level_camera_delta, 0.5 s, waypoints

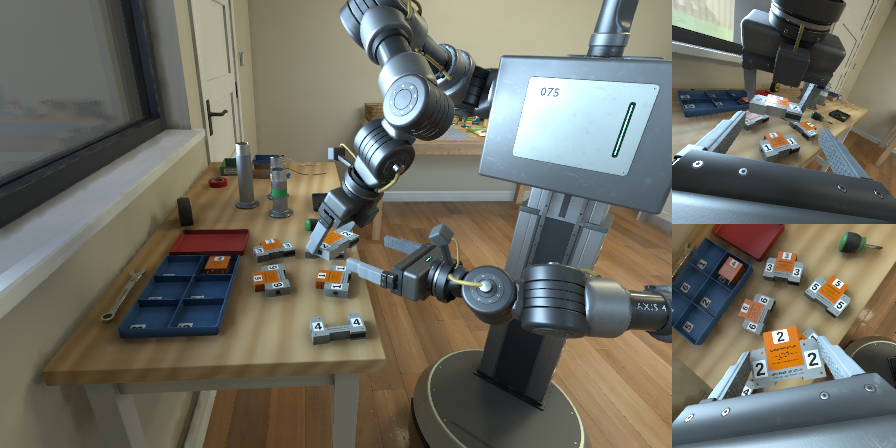R -1 323 622, -38 88 28, 63 2 78, 89. L 75 329 576, -75 6 66, 66 0 75, 102. Camera 445, 1 43 90, 100 -3 0

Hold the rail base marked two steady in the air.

R508498508501504499490 L500500500500500500500
